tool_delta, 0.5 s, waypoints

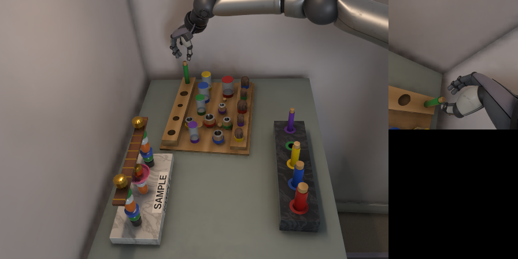R -90 551 926, 0 100 0, -78 0 62, 27, tips 12 19 105, 20 59 105, 5 59 105, -8 34 55. Base. Camera 687, -7 68 73, 99 10 0

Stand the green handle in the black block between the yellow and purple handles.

R500497530500501500501t500500500i500500500m500500500r500500500 B500500500
